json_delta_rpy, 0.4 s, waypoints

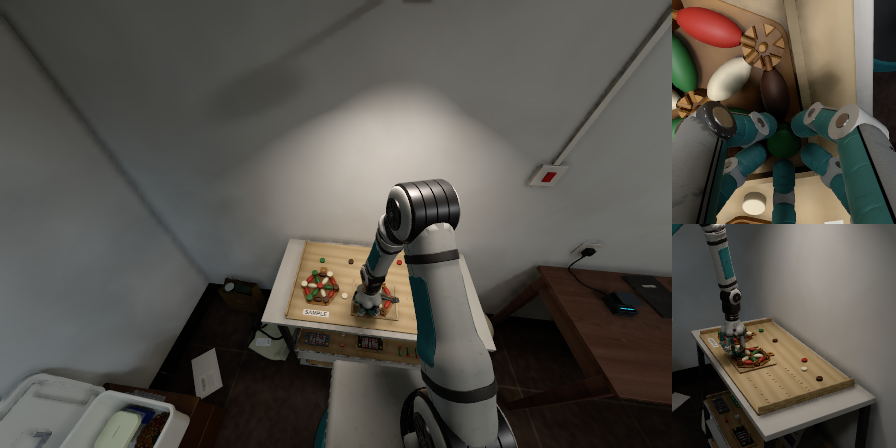R 443 113 55, 0 -1 -100, -40 92 -1, 29, tips 0 -23 146, 22 -7 147, 13 18 147, -13 18 147, -21 -7 146. Base. Camera 24 196 953, 70 7 -71, 10 -99 0

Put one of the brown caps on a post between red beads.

{"arm": {"position": {"x": 15.3, "y": -20.7, "z": 24.6}, "rotation": {"roll": 0.4, "pitch": 0.0, "yaw": 0.1}, "grip": 0.36, "thumb": {"thumb_x": 0.0, "thumb_y": -14.6, "thumb_z": 0.0}, "index": {"index_x": 13.0, "index_y": -4.3, "index_z": -0.1}, "middle": {"middle_x": 8.9, "middle_y": 11.7, "middle_z": -0.1}, "ring": {"ring_x": -8.9, "ring_y": 11.7, "ring_z": -0.1}, "little": {"little_x": -13.7, "little_y": -4.3, "little_z": -0.1}}, "base": {"forward": -0.3, "left": -0.2, "turn_left": 0.0}}
